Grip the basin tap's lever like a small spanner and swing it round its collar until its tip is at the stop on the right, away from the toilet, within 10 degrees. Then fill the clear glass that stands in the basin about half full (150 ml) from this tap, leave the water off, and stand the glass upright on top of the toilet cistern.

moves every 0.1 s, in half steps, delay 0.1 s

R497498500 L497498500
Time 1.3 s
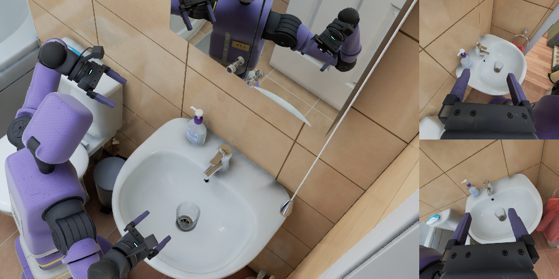C559 R500776354557534575570529434068e471813301 L469758436586546477473503404068e414778480

R502498504498500499500
R512498511495500497496
R529498525487500494500
R545498541480500491495
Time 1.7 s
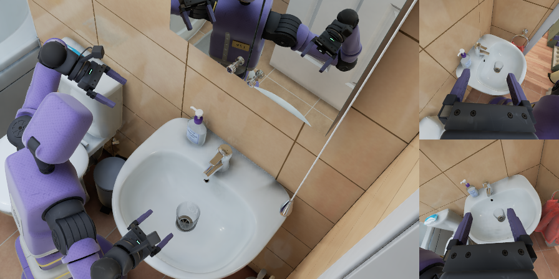C559 R502776356557535574570526433064e472812301 L469758436586546477473503404068e414778480

R559500556475500487500 L497500500
R565504567471500485497
R562512575471500485500
R553518581473500486496
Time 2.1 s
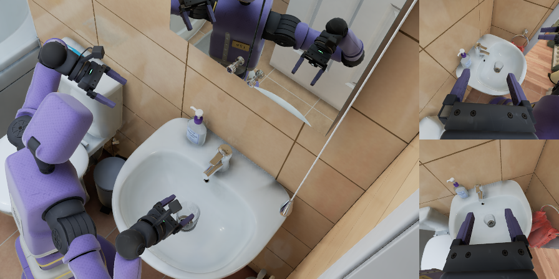C559 R516777369561544566572506431056e477799301 L469758436586547477473503404068e414778480

R546526584474500484500
R540534586474500484497
R529544584473500486500
R520554583473500486496e547444569
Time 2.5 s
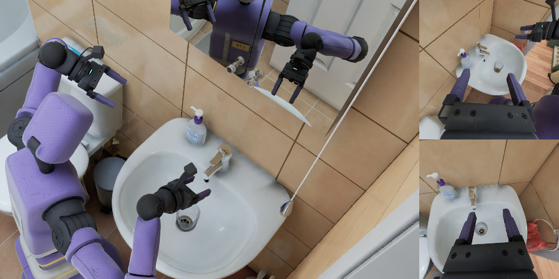C559 R526784388565550556571484432049e485783308 L469758436586546477473503404068e414778480

R513560580473500486500
R505566577473498486496
R503570573471498485500
R505570569471500485496
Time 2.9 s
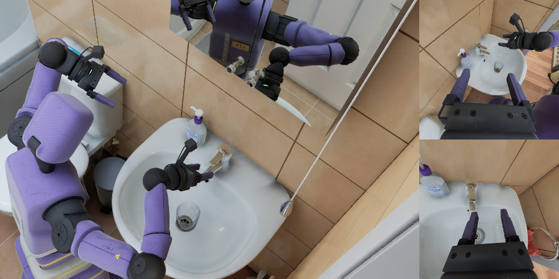C559 R530798405571554545569463438041e494772325 L469758436586547477473503404068e414778480

R506566565471500485500
R506558558473498486500
R506544543479498488500e518518576
R503528527486500492500e517532549
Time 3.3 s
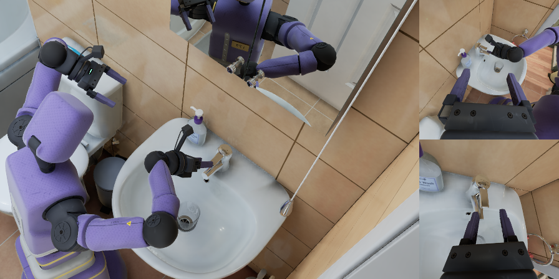C559 R532812419576555534564443448037e500768347 L469758437586546477473503404068e414778480

R501516513492500497500e512528528
hold
hold
hold
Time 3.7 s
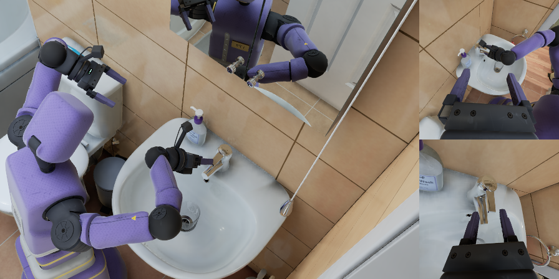C559 R532815422578555531562439451037e502773354 L469758437586546477473503404068e414778480

hold
hold
R498498496
hold
R498498496
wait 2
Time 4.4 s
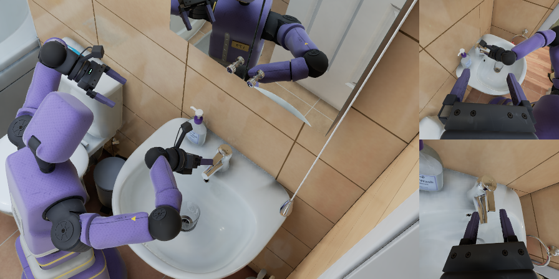C559 R532815421578555531562439451037e502773353 L469758437586546477473503404068e414778480

R507504500
R517510504
R527518507e509526511
R533522508e512536511
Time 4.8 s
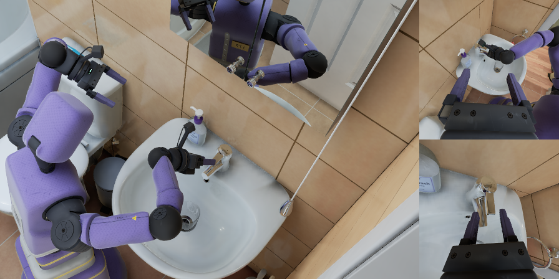C559 R535817422578555531562439451037e503773354 L469758437586546477473503404068e414778480

R529518508e510534510
R521512505e508528510
R509506501
hold
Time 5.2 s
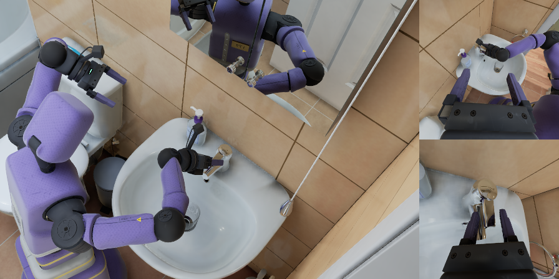C559 R541821424578555531563439451037e505780355 L469758437586546477473503404068e414778480

hold
R500498497500500500463
R500500497
hold
hold
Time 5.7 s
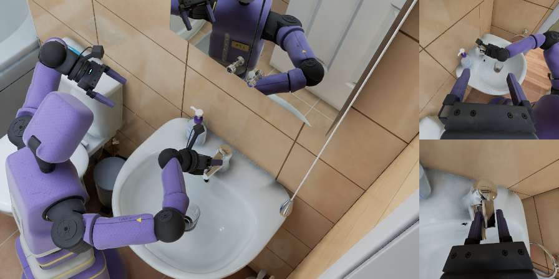C559 R541821424578555531562439451023e505780355 L469758437586546477473503404068e414778480

hold
hold
R500500497500494500500
R503500495500486500500
R505500493500478500500e498492479
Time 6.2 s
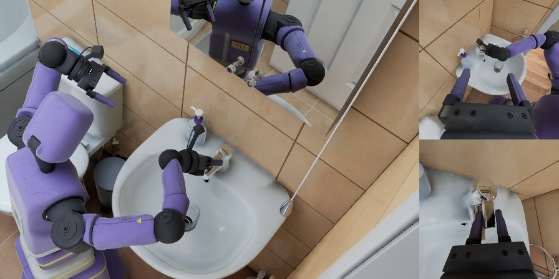C559 R541821424577555534564439453023e505780354 L469758436586546477473503404068e414778480

R506500495500476500500
R506500495500474500500
R509500494500472500500
R508502496500470500500
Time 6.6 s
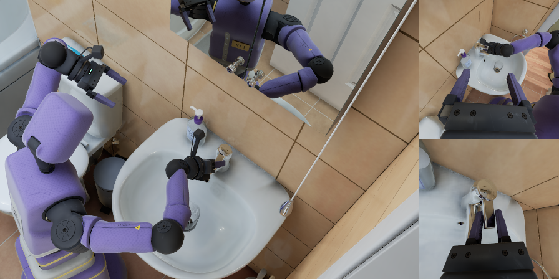C559 R543821423569555548572439467023e504779348 L469758436586546477473503404068e414778480

R509502497500470500500
R509502497500468500500
R509502497498468499500
R508504499497470500500
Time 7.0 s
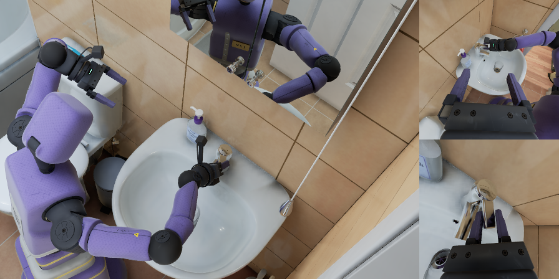C559 R546821423555554564578439485023e504780342 L469758436586546477473503404068e414778480

R506504499497472500500e496480512
R502506501496476502500
R506504499497482500500e496476527
R503502502497486500500e505508513
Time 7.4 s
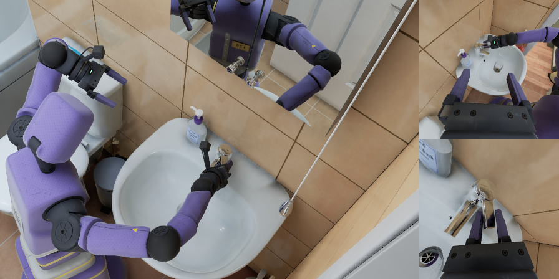C559 R548821423540554574579439501023e502775342 L469758436586547477473503404068e414778480

R504502505498484499500
R504502501498484499500
hold
hold
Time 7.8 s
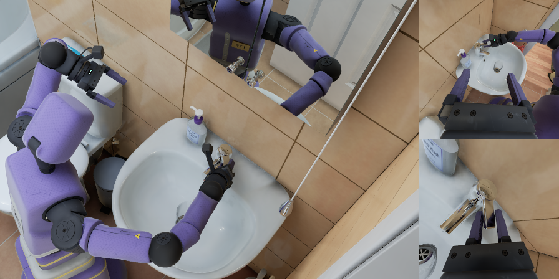C559 R549821423533554578579439509023e504781340 L469758436586546477473503404068e414778480

L501500498
hold
L501500498
L516512499499496504500
L542536500498488510500
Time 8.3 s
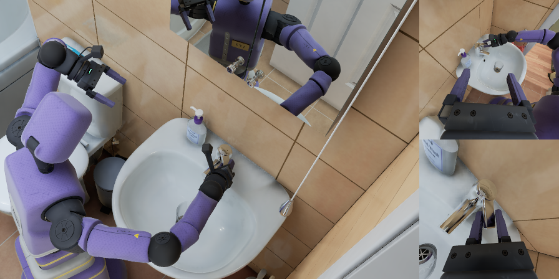C559 R549821423533554578579439509023e504781341 L469758437586547478473502404068e414779480

L572566499496482517500e546518493
L592598494498476520500e570534488
L600628482500472522500e580546483
L591648464501472520500e583558472
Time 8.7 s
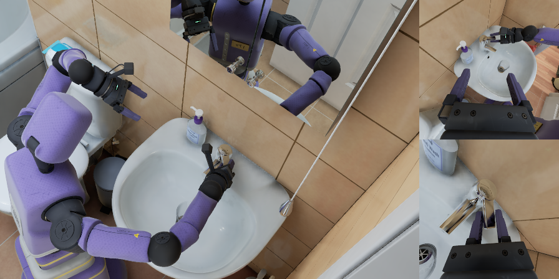C559 R549821423533554577578439509022e504781341 L486776436581558489488498401068e424783478

L572656443502478514500e580566463
L550650425503486507500e570570456
L526630413500492500500e559572454
L505604413496498495500
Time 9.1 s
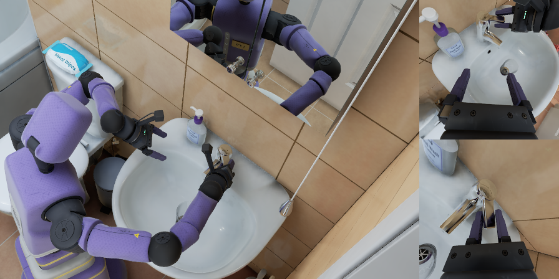C559 R549821423533554578578439509023e504781341 L501809423576565501503498400068e441796471

L495576423495502494500
L493546444495504494500
L493522471
hold
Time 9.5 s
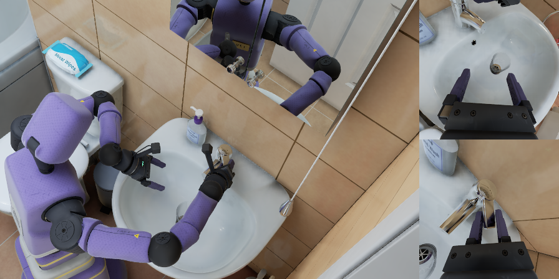C559 R549821423533554578579439509023e504781341 L501824409579561498502495400068e449808462

hold
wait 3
L500498497
hold
L498498499
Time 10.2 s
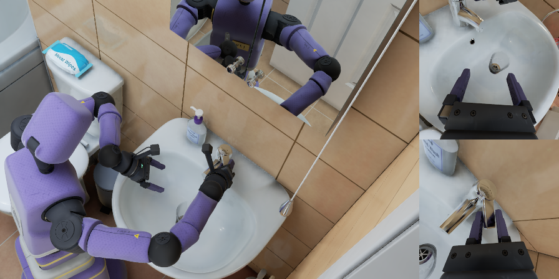C559 R549821423533554578579439509023e504781341 L500824409579561498502495400068e449809462

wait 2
L505506496500500500496
L512516494500500500486
L523530492
L534544490498500499474
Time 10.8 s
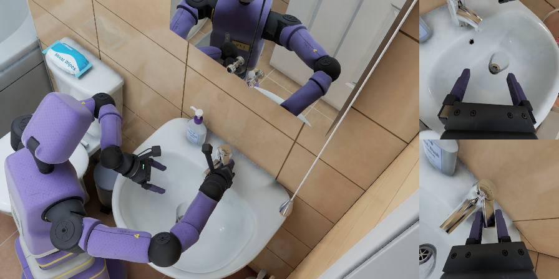C559 R549821423533554578578439509023e504781341 L502826408579562498502494400068e449810461

L539552486
L542554485500500500471
L542552485
L538548487500500500495
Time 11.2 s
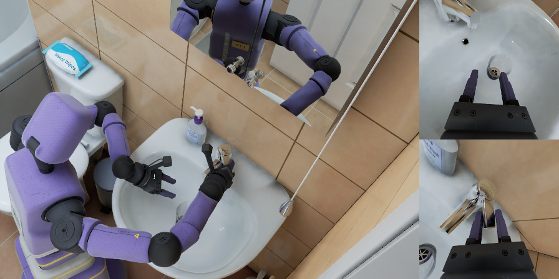C559 R549821423533554578578439509023e504781341 L511837406579562498502494400033e451815457

L526536491
L515520493
L507510497
hold
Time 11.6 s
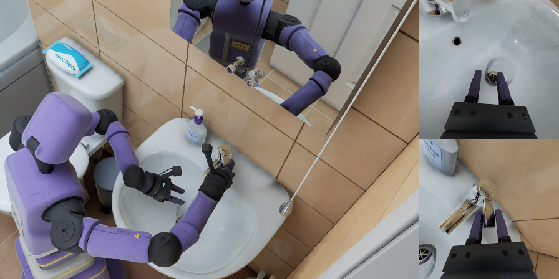C559 R549821423533554578578439509022e504781341 L517845404579562498502494400028e452819453

L498498499
hold
L500500500
L504506498
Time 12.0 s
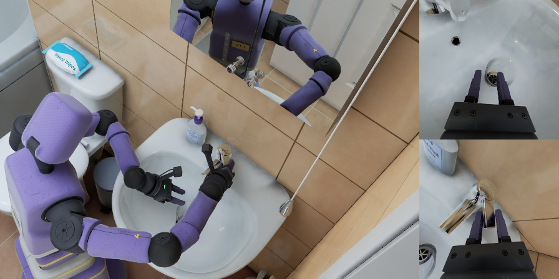C559 R549821423533554578578439509023e504781341 L517845404579562498502494400028e452819452

L508512499
L516520499
L520526499
L523530499
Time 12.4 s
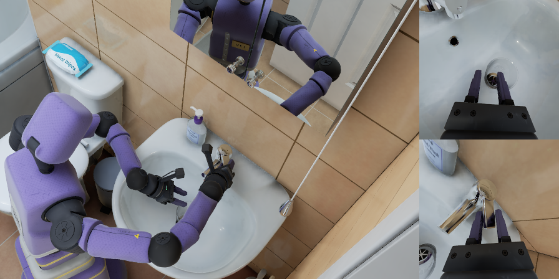C559 R549821423533554578578439509023e504781341 L520848403579562498502494400028e452820451

L521530498
L516522499
L510514500
L503508500
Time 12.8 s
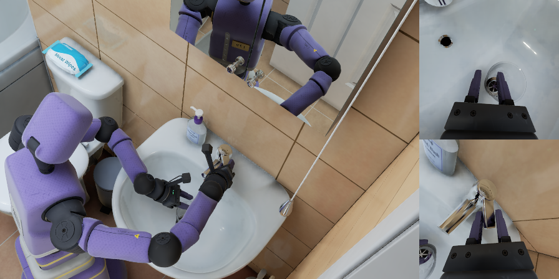C559 R549821423533554578578439509023e504781341 L524854403579562498502494400028e452823448

L500502500
hold
L500498500500500500472
L498498499
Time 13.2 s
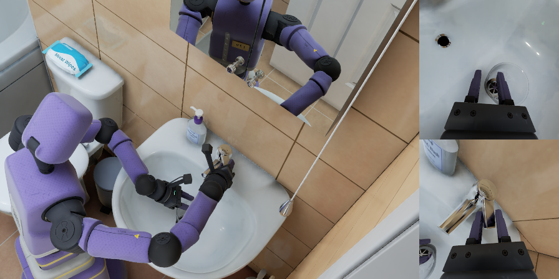C559 R549821423533554578578439509023e504781341 L525856403579562498502494400028e452823448

hold
hold
hold
hold
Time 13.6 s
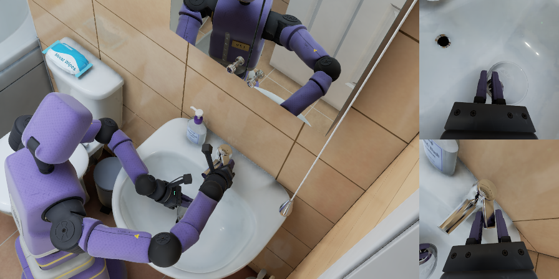C559 R549821423533554578578439509023e504781341 L525855403579562498502494400008e453823447

hold
hold
L500488500498500499500
L499476502496498502500e505484506
L496462512489490505500e504478512
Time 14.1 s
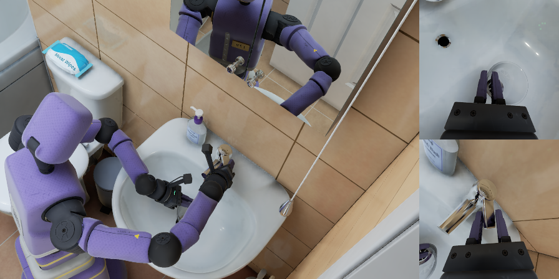C559 R549821423533553578578439509023e504781341 L525855403579561497502493400007e453823448

L496452524484484506500e499478519
L495456535480480508500
L495466545476478510500
L501474552477480508500
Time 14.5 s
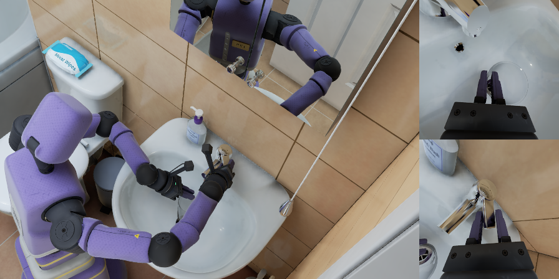C559 R549821423533553578578439509023e504781341 L524846408576565498513483402007e453818452

L508478552480480508500
L517482546484484506500
L523486540488490504500
L521490529493494503500
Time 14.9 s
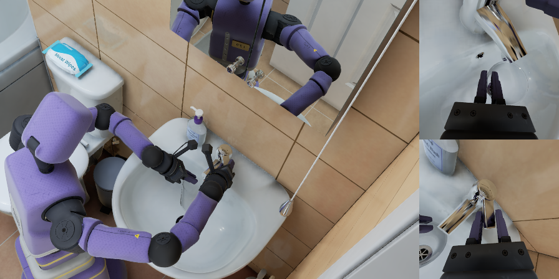C559 R549821423533553578578439509023e504781340 L526841419572570498528469409007e450816456

L513492519496494502500
L506494509
hold
hold
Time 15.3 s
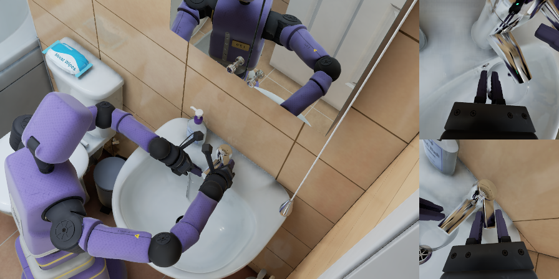C559 R549821423533553578578439509023e504781341 L530840424570571498532466412007e451815456

hold
R500498500490498500500
R502492501484498499500 L498498499498500499500
R502490501481498499500
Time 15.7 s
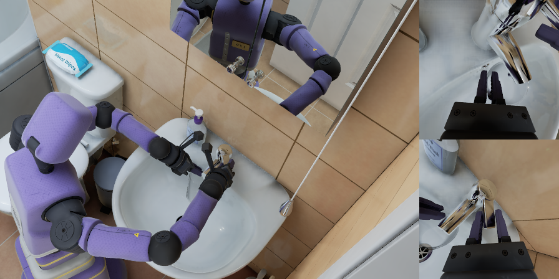C559 R549820423533556576578439511023e504780341 L530840424571571498532466412007e451815456

R502490501480498498500
R502492501481498499500
R502492501484498499500
hold
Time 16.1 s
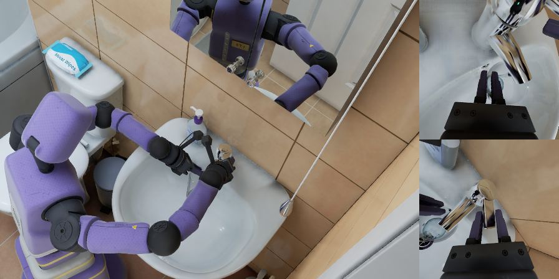C559 R549818424534566567577440520023e503775345 L530840424571571498532465412007e451815457

R501498498
hold
hold
hold
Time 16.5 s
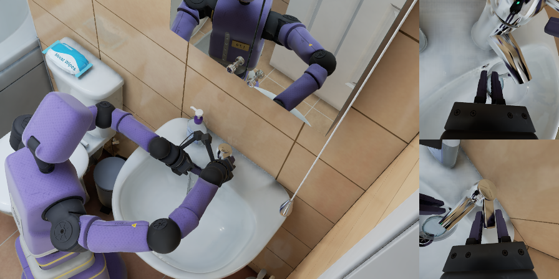C559 R549818424534567566577440521023e503774346 L530840424571571498532465412007e451815457

hold
hold
hold
hold
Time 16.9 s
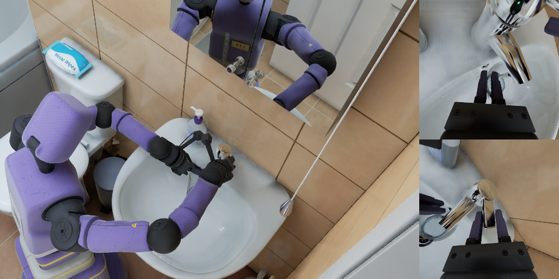C559 R549818424534567566577440521023e503774346 L530840424571571498532465412007e451815457

hold
hold
hold
hold
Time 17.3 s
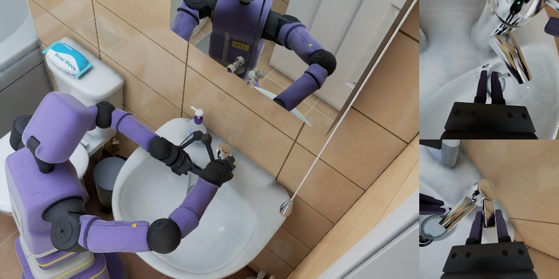C559 R549818424534567566577440521023e503774346 L530840424571571498532466412007e451815457

hold
hold
hold
hold
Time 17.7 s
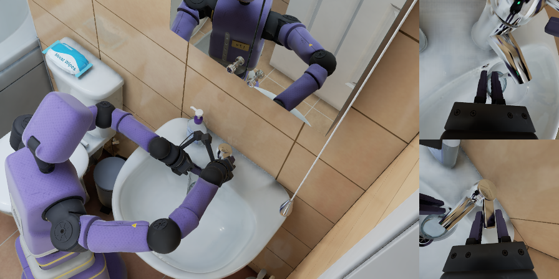C559 R549818424534567566577440521023e503774346 L530840424571571498532466412007e451815457

hold
hold
hold
hold
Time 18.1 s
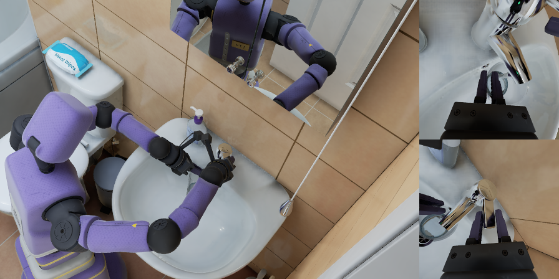C559 R549818424534567566577440521023e503774346 L530840424571571498532466412007e451815457

hold
hold
hold
hold
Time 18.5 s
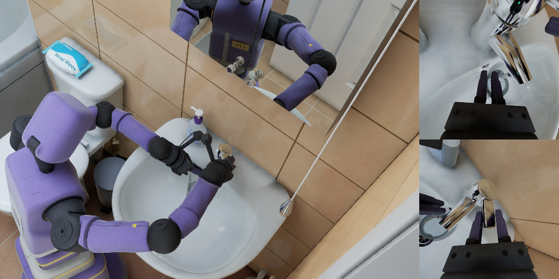C559 R549818424534567566577440522023e503774346 L530840424571571498532466412007e451815457

hold
hold
hold
hold
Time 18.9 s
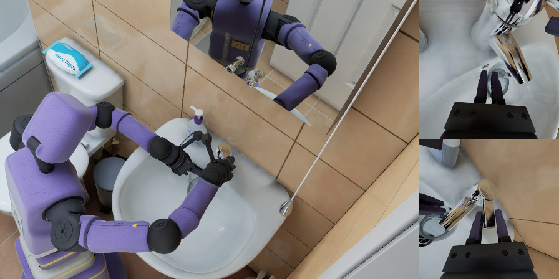C559 R549818424533567566577440522023e503774346 L530840424571571498532466412007e451815457

hold
hold
R501504498504500501500
R502508497512500501500
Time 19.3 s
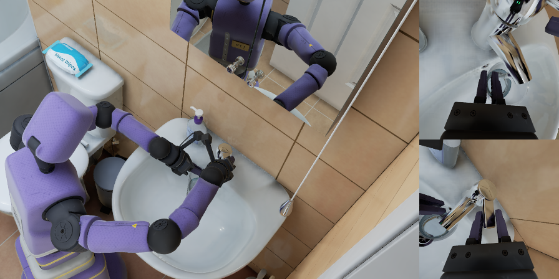C559 R549818424533567567577440521023e503774346 L530840424571571498532466412007e451815457

R502510497516500501500
R502512497516500501500
R502514497515500503500
R501514498513500502500
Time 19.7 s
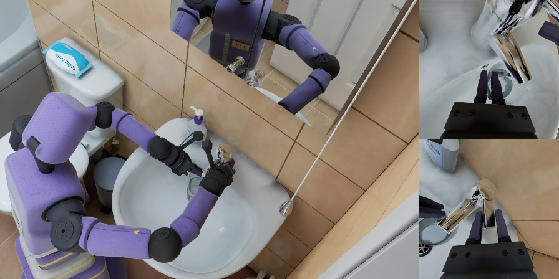C559 R549820423532558575578439513023e503778342 L530840424571571498532466412007e451815457

L498498499
hold
hold
L493498493501500498500
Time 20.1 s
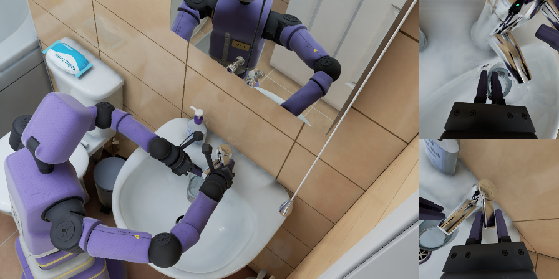C559 R549820423532553578578438510022e504781340 L530840424571571498532466412007e451815456

L484496484504500498500
L472494471509498497500
R502506501496500502517 L463492462515496496500
L459478464517496497500
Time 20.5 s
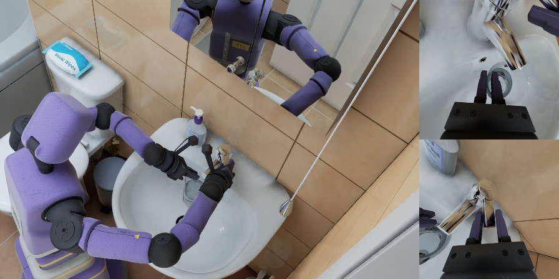C559 R549820423532553578578438509022e504782340 L526839420572569504532471410007e451816456

L457460475517496497500
R500506500 L461438493518496495500
R492496497 L460420511516496494500e508456510
R485488490 L456410528515496496500e500436524
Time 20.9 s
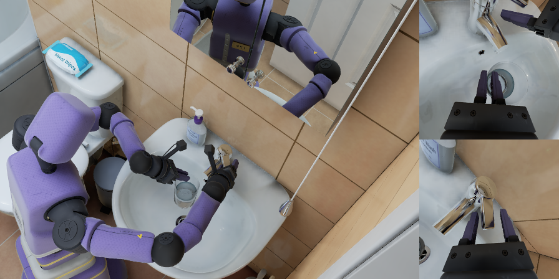C559 R551822423532554578579439510039e504782341 L518830416573566515534483408008e453812454

R483484483 L455414540514492498500e493416531
R482476470 L451426556512486496500e477422543
R479468456500502500500 L445442572509482497500e460434550
R483466451504510505500 L440462585506478499500e447456551
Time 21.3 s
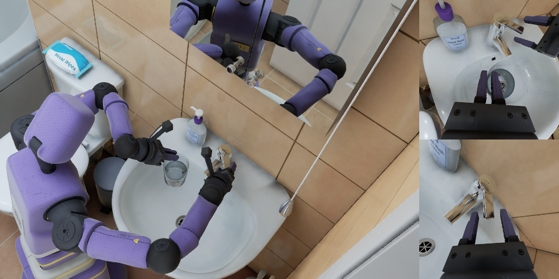C559 R548819419532555577579439510039e502780336 L509814424574563525539491408008e451797462

R490466452508518510500 L439478594501474498500e436474553
R497472456511526512500 L437490597500474500500e427480552
R502478462512530514500 L435496596500472500500e421490550
R505478465511530515500e484484484 L432498594500470500500
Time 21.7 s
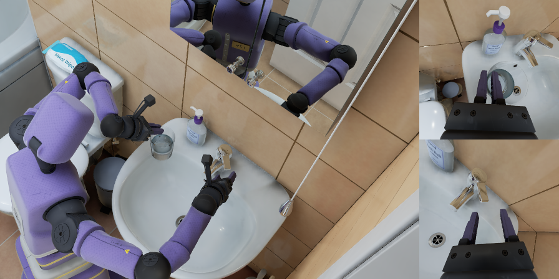C559 R547811407540552576584445494039e497776326 L495809446567562540556493417008e437789473

R505480465511530515500 L429500594500470500500
R505480465511530515500 L428502593500470500500
R504480466510528514500 L424504591498470499500
R503484471509524511500 L424504588498470499500
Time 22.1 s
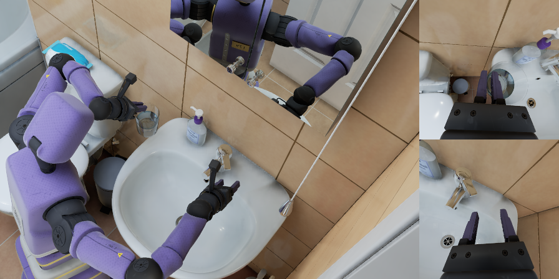C559 R549807400550551570585457470039e493773322 L480810466557562554572493431007e419790481

R500490478507518507500 L422506587500470500500
R500494490 L422508587500472500500
L423508585500474500500
L423508585500478500500
